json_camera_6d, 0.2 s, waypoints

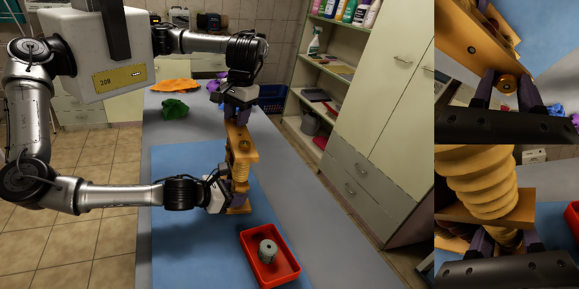R 57 136 662, 86 8 50, 38 55 -74, 41. L 54 -77 664, -5 81 58, -67 -46 58, 39. Camera 553, 5 -81 -58
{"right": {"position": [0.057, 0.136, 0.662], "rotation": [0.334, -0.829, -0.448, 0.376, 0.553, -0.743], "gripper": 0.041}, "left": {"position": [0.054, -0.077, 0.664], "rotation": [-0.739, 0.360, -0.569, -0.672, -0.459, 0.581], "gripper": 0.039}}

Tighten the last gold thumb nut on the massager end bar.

{"right": {"position": [0.058, 0.136, 0.661], "rotation": [0.335, -0.829, -0.448, 0.377, 0.553, -0.743], "gripper": 0.031}, "left": {"position": [0.054, -0.077, 0.664], "rotation": [-0.321, 0.537, -0.780, -0.946, -0.227, 0.232], "gripper": 0.039}}
